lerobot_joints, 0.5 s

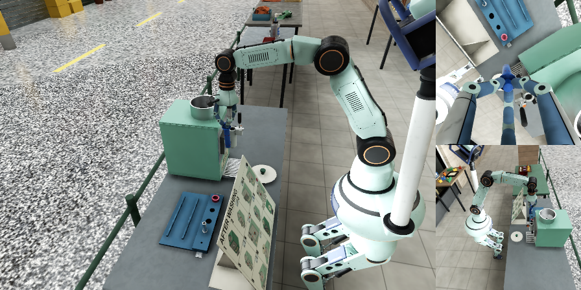R joints 5 18 76 6 76 56, 522 -22 1105, 2 8 -100, 46 -89 -7, 12, tips 0 -15 146, 12 7 145, -11 7 146. Torso joints 242. Base. Camera 302 924 1714, 21 -78 -59, -97 -24 -4
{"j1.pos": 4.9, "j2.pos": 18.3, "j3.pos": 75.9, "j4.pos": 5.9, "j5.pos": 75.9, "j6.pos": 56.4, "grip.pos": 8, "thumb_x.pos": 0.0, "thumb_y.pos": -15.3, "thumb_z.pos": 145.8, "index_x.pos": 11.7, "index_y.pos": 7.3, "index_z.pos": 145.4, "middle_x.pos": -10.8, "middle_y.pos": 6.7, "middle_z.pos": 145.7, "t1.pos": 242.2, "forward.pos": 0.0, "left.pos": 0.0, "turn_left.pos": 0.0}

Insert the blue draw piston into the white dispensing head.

{"j1.pos": 17.8, "j2.pos": 15.9, "j3.pos": 73.9, "j4.pos": 6.7, "j5.pos": 73.3, "j6.pos": 44.1, "grip.pos": 0, "thumb_x.pos": 0.0, "thumb_y.pos": -3.8, "thumb_z.pos": 140.2, "index_x.pos": -2.2, "index_y.pos": -0.1, "index_z.pos": 137.3, "middle_x.pos": 3.7, "middle_y.pos": -1.9, "middle_z.pos": 136.7, "t1.pos": 242.2, "forward.pos": 0.0, "left.pos": 0.0, "turn_left.pos": 0.0}
